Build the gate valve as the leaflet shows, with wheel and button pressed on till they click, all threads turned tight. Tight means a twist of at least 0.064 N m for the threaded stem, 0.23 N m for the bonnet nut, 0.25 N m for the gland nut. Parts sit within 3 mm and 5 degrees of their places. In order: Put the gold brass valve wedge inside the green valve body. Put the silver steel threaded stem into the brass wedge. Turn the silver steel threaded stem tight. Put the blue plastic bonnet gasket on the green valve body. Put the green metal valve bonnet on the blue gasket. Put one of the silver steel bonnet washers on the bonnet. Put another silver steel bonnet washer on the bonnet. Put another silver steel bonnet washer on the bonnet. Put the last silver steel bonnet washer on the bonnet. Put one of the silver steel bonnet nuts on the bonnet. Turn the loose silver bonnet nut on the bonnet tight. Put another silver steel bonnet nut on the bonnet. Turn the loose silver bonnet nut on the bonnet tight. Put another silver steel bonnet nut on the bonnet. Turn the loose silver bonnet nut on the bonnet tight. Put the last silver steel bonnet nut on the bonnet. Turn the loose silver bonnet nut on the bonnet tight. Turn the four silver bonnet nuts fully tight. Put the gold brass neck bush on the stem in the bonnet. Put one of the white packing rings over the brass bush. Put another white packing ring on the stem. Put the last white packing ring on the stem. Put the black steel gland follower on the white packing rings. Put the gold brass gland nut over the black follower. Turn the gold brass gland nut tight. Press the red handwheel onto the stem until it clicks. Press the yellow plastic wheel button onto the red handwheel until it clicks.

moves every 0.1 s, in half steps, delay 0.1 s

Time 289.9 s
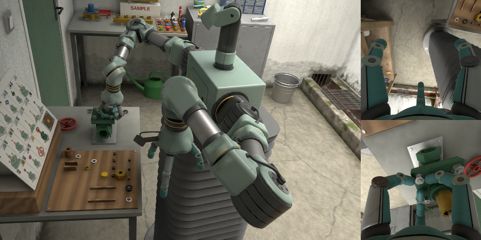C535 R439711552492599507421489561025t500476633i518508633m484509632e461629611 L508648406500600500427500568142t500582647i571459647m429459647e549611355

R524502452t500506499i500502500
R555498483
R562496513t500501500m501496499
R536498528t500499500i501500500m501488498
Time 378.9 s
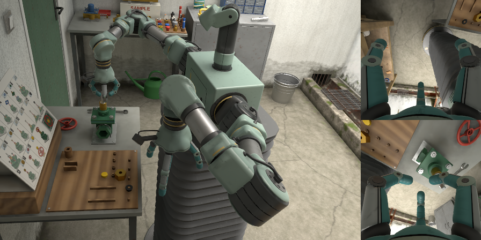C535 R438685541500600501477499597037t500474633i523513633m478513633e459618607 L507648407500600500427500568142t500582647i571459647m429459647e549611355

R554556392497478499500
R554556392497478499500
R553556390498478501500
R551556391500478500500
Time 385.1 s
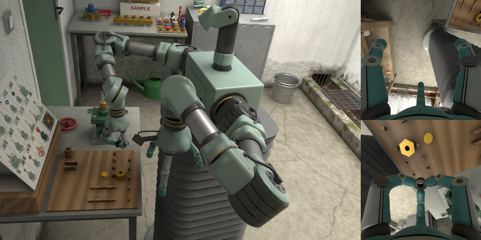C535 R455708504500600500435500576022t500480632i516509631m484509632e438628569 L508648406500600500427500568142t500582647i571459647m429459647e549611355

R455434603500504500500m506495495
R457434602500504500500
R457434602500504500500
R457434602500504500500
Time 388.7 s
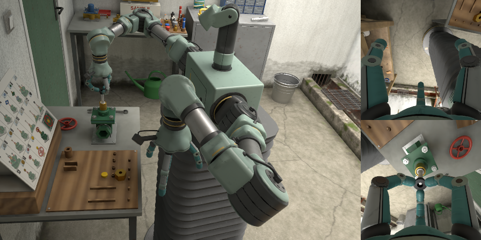C535 R430683558500600500441500580022t500479632i516509632m483508631e469618617 L507648407500600500427500568142t500582647i571459647m429459647e549611355

Ri496495497
hold
hold
R503514501
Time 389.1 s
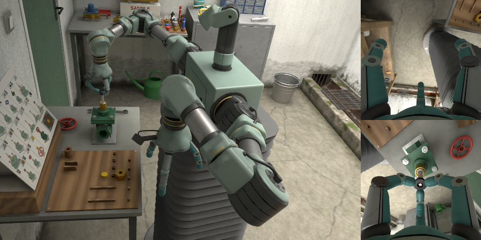C535 R430684559500600500441500580022t500479632i516508632m483508631e469618617 L507648407500600500427500568142t500582647i571459647m429459647e549611355

R503534501
R503548501
R503548501e494510497
R503540501
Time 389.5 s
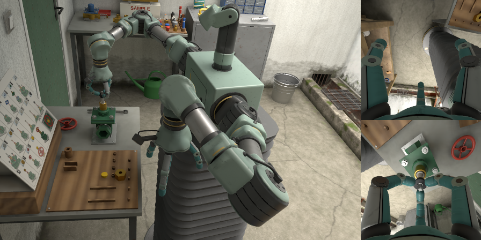C535 R430689559500600500441500580022t500479632i516508632m483508631e468620617 L507648407500600500427500568142t500582647i571459647m429459647e549611355

R502530499
R502516499
hold
hold
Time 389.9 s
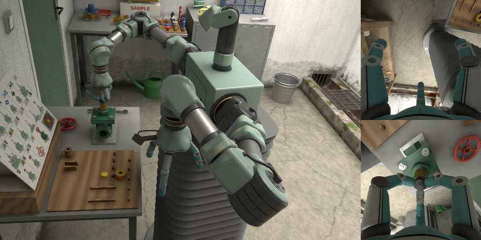C535 R430694558500600500441500580022t500479632i516508631m483508631e468622616 L508648407500600500427500568142t500582647i571459647m429459647e549612355

hold
hold
R501502502
R503498501
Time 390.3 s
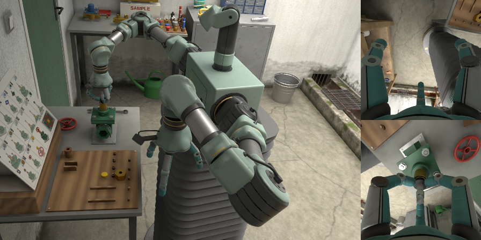C535 R430694558500600500441500580022t500479631i516508631m483508631e468622616 L508648407500600500427500568142t500582647i571459647m429459647e549612355

R503494501500500500500i497495498m506495496
R503490501
hold
R503492501
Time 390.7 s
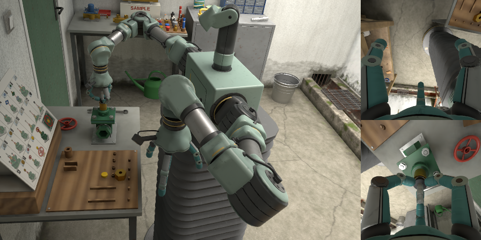C535 R430694558500600500441500580022t500479632i517507632m483508632e468621616 L507648407500600500427500568142t500582647i571459647m429459647e549612355

hold
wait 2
R503498501
R503500501i495498498
R503502501
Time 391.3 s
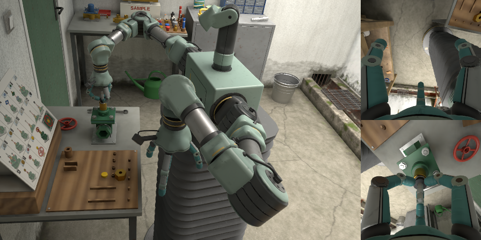C535 R430694559500600500441500580022t500479632i517507632m483508632e468621617 L507648407500600500427500568142t500582647i571459647m429459647e549612355

R503504501
R503504501
R503506501
R503506501
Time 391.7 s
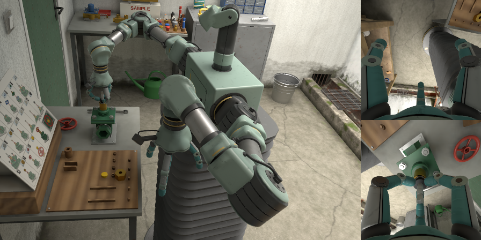C535 R430694559500600500440500580022t500480632i517507632m483508632e468622617 L508648407500600500427500568142t500582647i571459647m429459647e549612355

R503498501
hold
Rm506494495
hold
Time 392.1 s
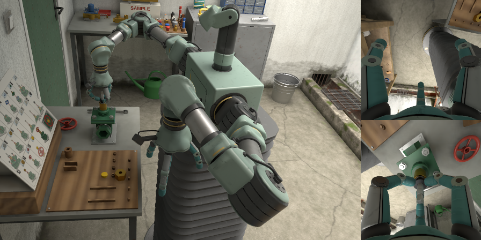C535 R430694559500600500441500580022t500480632i517507632m483508632e468622617 L507648407500600500427500568142t500582647i571459647m429459647e549612355

hold
hold
hold
R503494501
R503490501
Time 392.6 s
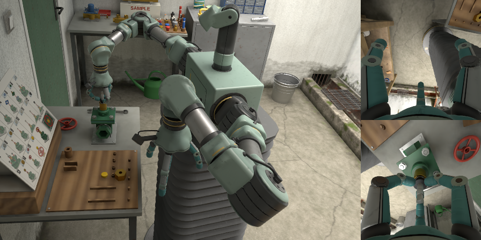C535 R430694559500600500440500580022t500480632i517507632m483508632e468622617 L507648407500600500427500568142t500582647i571459647m429459647e549612355

R503488501
R503486501
hold
R503492501
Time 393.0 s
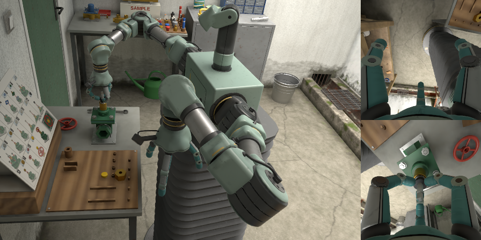C535 R430693559500600500440500580022t500479632i517507632m483508632e468621617 L507648407500600500427500568142t500582647i571459647m429459647e549612355

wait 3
R503498501
R503502501
R503506501
R503510501i495499497m507494494
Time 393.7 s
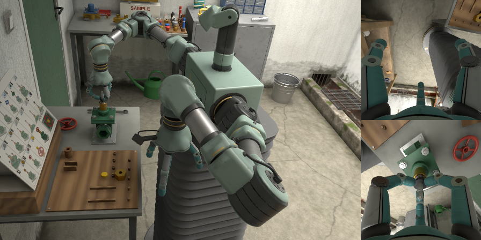C535 R430692559500600500441500580022t500479632i517507632m483508632e468621617 L507648407500600500427500568142t500582647i571459647m429459647e549612355

R503512501
R503512501
hold
R503496501
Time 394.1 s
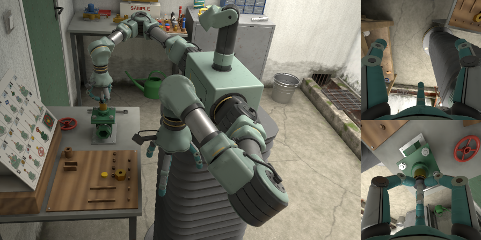C535 R430694559500600500441500580022t500480632i516508631m482508632e468622617 L507648407500600500427500568142t500582647i571459647m429459647e549612355

hold
hold
hold
R503498501
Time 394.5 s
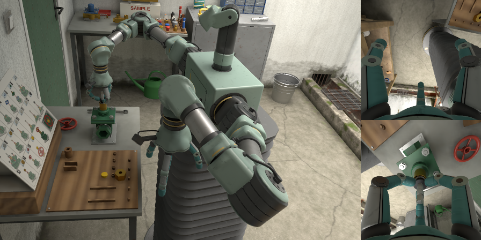C535 R430694559500600500441500580022t500480632i516508631m482508631e468622617 L507648407500600500427500568142t500582647i571459647m429459647e549612355

hold
hold
Rt500504498i499500500m505497497
R503500501
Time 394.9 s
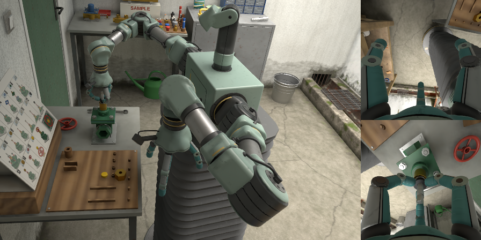C535 R430694558500600500441500580022t500480632i516508631m482508631e468622617 L507648407500600500427500568142t500582647i571459647m429459647e549612355

R503502501
hold
Ri497499499m506495496
R501500502t500505497i496498499m507495495
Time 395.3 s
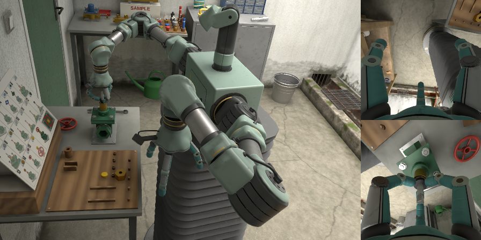C535 R430694558500600500441500580022t500480631i517508631m483508631e468622617 L508648407500600500427500568142t500582647i571459647m429459647e549612355

R501498502i495498498
R501496502m508494494
hold
R504496502
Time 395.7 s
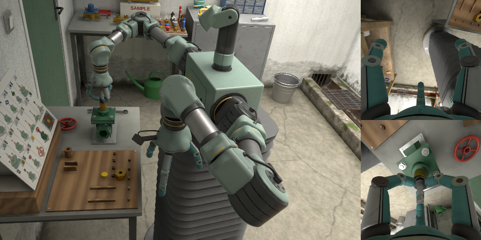C535 R430694559500600500441500580022t500480631i517508631m483508631e468622617 L507648407500600500427500568142t500582647i571459647m429459647e549612355

R505494502
R505496502t500503498i498500500m506496496
R503500501t500504498i497499499
R503502501t500505497i496499498m507495495
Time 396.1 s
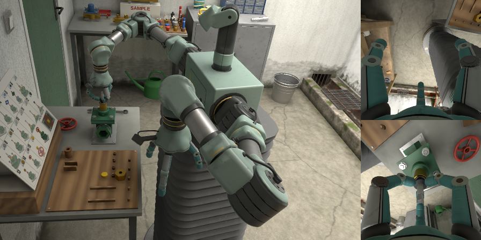C535 R430694559500600500440500580022t500480632i517508632m483508631e468622617 L507648407500600500427500568142t500582647i571459647m429459647e549612355

R503504501i495498498
Rm507495495
R501506502
R501504502
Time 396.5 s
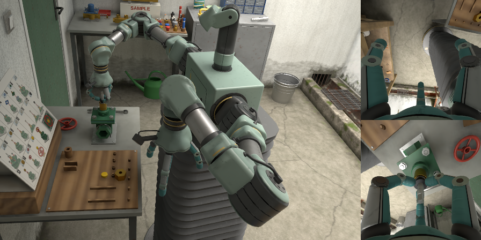C535 R430694559500600500441500580023t500480631i517508631m483508631e468622617 L508648406500600500427500568142t500582647i571459647m429459647e549612355

R502502499
R503500498
R503498498
R500496500
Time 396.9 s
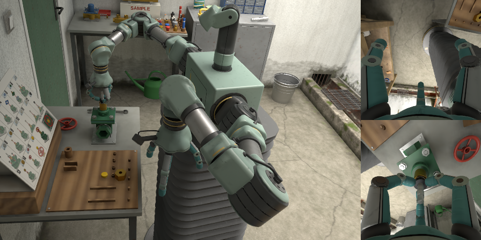C535 R430694558500600500441500580023t500480631i517508631m483508631e468622617 L507648407500600500427500568142t500582647i571459647m429459647e549612355

hold
R499496498
R500496500
R498496501
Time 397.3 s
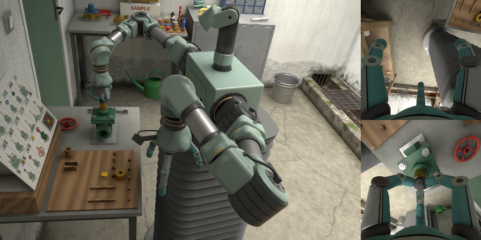C535 R430694558500600500441500580022t500480631i517508632m483508631e468622616 L508648407500600500427500568142t500582647i571459647m429459647e549612355

R499498503t500504498i496499498m506496496
R501500502i498500499m505496497
R500502500i497499498m506496496
R500504500t500505498i496498498
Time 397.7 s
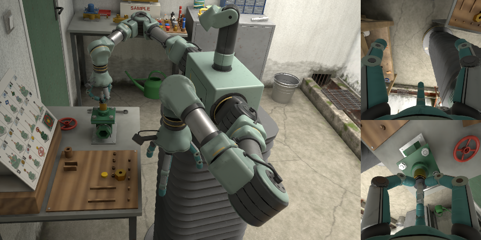C535 R430694558500600500441500580023t500480632i517508632m483508631e468622616 L508648407500600500427500568142t500582647i571459647m429459647e549612355

Rt500505497i494498497m508495495
R503504501i495498498
hold
R503502501
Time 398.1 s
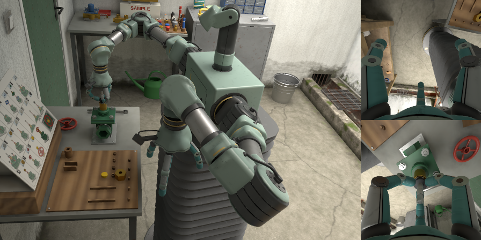C535 R430694558500600500441500580023t500480631i517508631m483508631e468622616 L508648407500600500427500568142t500582647i571459647m429459647e549612355

R501500502
R500498504
R503498505
R503496505
R504496502
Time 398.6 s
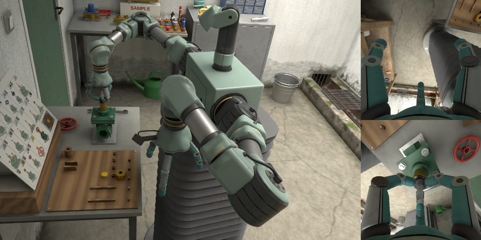C535 R430694559500600500440500580023t500479631i517508632m483508631e468622617 L507648406500600500427500568142t500582647i571459647m429459647e549612355

hold
R503500501
R503502501
R503504501
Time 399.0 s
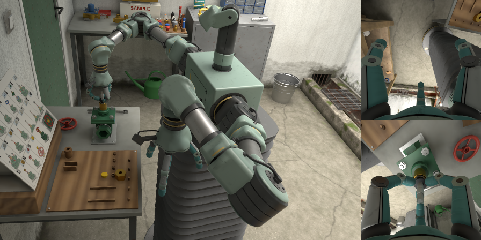C535 R430694559500600500441500580023t500479632i517508632m484508631e468622617 L507648407500600500427500568142t500582647i571459647m429459647e549612355

hold
R504502502
R505500502
hold
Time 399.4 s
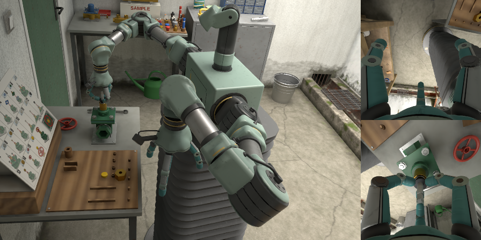C535 R430694559500600500441500580023t500479632i517508632m483508631e468622617 L508648406500600500427500568142t500582647i571459647m429459647e549612355

R505498502
R507496501
R506496499
R507496496i494497497m507496495
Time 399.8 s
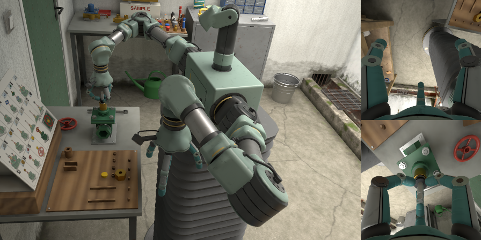C535 R430694559500600500440500580023t500479632i517509632m484507631e468622617 L507648407500600500427500568142t500582647i571459647m429459647e549612355

R504494495
R503498498
Ri492496495
R503502501t500504498i492495495
